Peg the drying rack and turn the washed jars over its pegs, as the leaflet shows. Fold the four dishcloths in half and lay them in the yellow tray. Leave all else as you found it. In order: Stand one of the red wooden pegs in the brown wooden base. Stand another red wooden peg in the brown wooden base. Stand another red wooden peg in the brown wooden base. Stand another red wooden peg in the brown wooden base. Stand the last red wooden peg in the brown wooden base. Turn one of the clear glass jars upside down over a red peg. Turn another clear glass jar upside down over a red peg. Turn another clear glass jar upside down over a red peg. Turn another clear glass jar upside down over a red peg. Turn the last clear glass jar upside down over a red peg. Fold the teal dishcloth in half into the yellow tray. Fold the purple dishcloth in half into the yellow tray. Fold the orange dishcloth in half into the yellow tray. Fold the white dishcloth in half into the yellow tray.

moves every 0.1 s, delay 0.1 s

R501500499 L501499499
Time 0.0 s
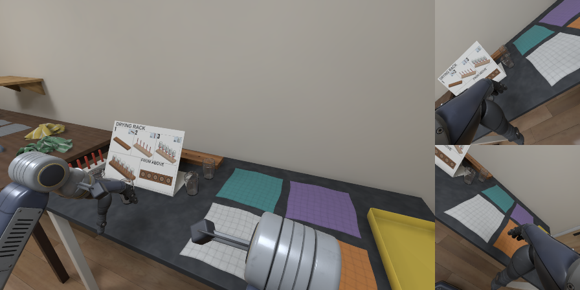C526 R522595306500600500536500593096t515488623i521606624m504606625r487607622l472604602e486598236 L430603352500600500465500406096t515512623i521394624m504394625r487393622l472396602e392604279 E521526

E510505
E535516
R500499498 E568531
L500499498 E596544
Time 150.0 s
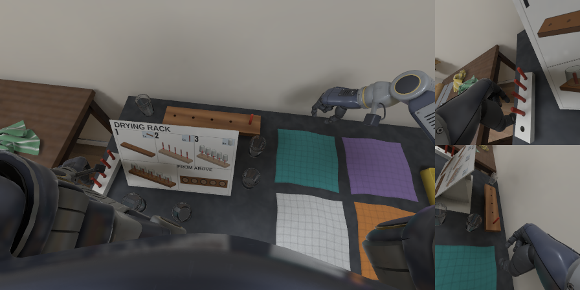C564 R584637342500600500423500564014t515526624i515568626m506544574r490540566l479539559e622582252 L384672300491599489542493410014t515473624i515432626m506456574r490460566l479461560e466628249 E506564

L498511498e499500496
L499508498
hold
hold
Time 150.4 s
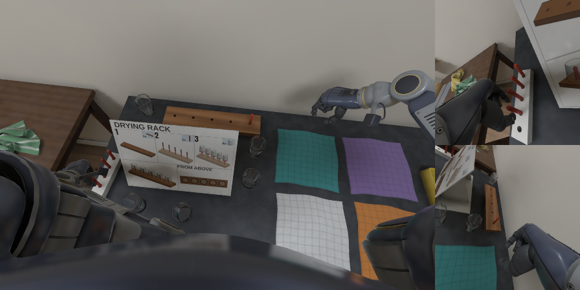C564 R584637342500600500423500564014t515526624i515568626m506544574r490540566l479539559e621582252 L384676299491599489542494409014t515473624i515432626m506456574r490460566l479461560e465628247 E506564

hold
Lt500496500i500505500
hold
Lt500496500i500505500
Lt500496500i500505500
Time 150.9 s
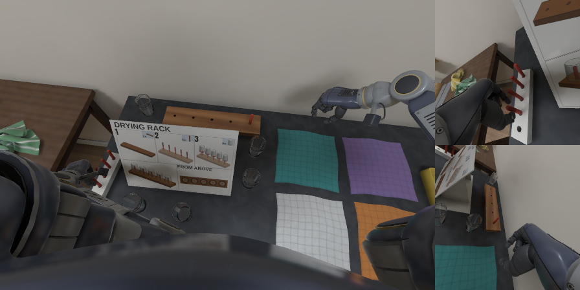C564 R584637342500600500423500564014t515526624i515568626m506544574r490540566l479539559e621582252 L384676299491599489542494409008t515470624i515436626m506456574r490460566l479461560e466628247 E506564

Li501505500
Lt500496500i501505500
Lt500496500i501505500
Lt500496500i500505500
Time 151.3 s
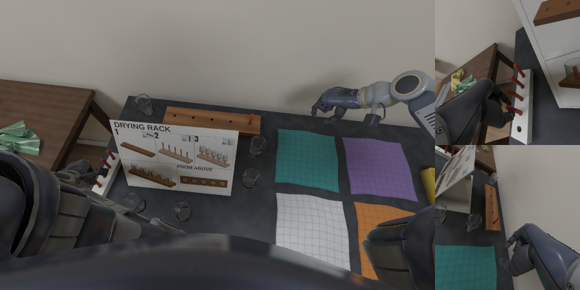C564 R584637342500600500423500564014t515526624i515568626m506544574r490540566l479539559e621582252 L384676299491599489542494409003t515466624i516441626m506456574r490460566l479461560e466628247 E506564

Lt501497499i501504498m500500499r500500499
L499501499t501495498i501507497m500500497r500500497l500500497
Lt501494498l501500497
Lt501492498i501508498m500500497r500500497
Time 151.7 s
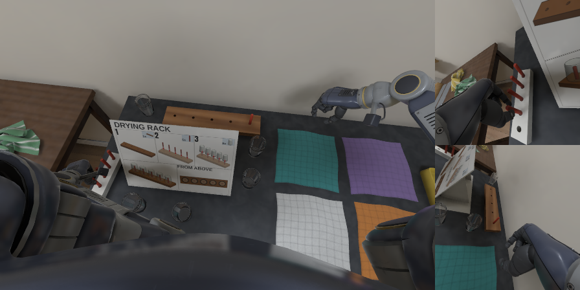C564 R584637342500600500423500564014t515526624i515568626m506544574r490540566l479539559e621582252 L384676299491599489542494409001t515466624i516443626m506456572r490460564l478461558e466628247 E506564

Li501509498m500500497r500500497l501499498
Lt501492498m500500497l500500498
Lm500500497r500500497l500500498
L500499499m500500497l500500498
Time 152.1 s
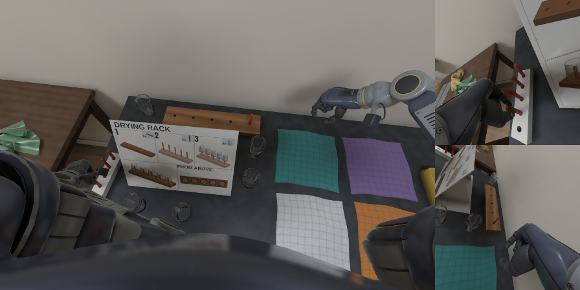C564 R584637342500600500423500564014t515526624i515568626m506544574r490540566l479539559e621582252 L384676299491599489542494409001t515466624i516444626m506456569r490460561l479460555e465628247 E506564

L500496500m500500497r500499498l500499498
L500491500
L501484501
L501480501m500499499r500499499l500499499
